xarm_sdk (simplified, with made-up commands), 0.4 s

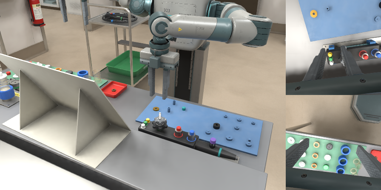R 344 -495 1131, 0 0 -100, 0 100 0, 128. L 671 133 1015, 1 1 -100, 3 100 1, 40. Base. Camera 1447 462 1520, -76 -39 -52, -45 89 -1
right.set_servo_cartesian([344.0, -495.4, 1131.0, 179.9, -0.1, -180.0])
right.set_gripper_position(850)
left.set_servo_cartesian([670.8, 132.6, 1014.6, 179.7, 0.7, 178.6])
left.set_gripper_position(268)
base.move(0.0, 0.0, 0.0)

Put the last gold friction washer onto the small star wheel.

right.set_servo_cartesian([344.1, -495.6, 1130.9, 180.0, -0.1, -180.0])
left.set_servo_cartesian([579.5, 84.7, 978.3, 180.0, 0.1, 178.6])
base.move(0.0, 0.1, 0.0)
